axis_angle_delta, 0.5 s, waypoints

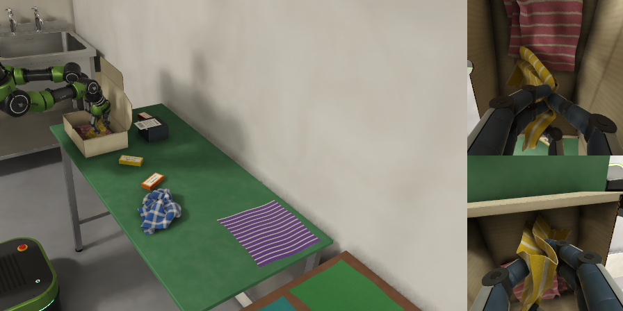R 549 -40 96, -13 11 -98, -99 1 13, 0, tips 0 -7 146, 12 4 147, -12 4 148. L 571 27 131, 5 -11 -99, 100 0 5, 0, tips 0 12 143, 12 -1 145, -12 0 146. Base. Camera -64 -1761 1071, 55 65 -52, 80 -60 9

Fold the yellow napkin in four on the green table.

right position: -0.4 0.1 6.9; rotation: -0.03 -1.00 -0.01 4.7; thumb: 0.0 3.0 -1.9; index: 0.0 -2.3 -1.3; middle: 0.0 -2.6 -1.5
left position: -2.6 0.2 7.7; rotation: 0.09 1.00 -0.01 2.7; gripper: 0.0; thumb: 0.0 -2.4 -1.4; index: 0.0 1.8 -1.0; middle: 0.0 2.2 -1.3
base: 0.0 0.0 0.0
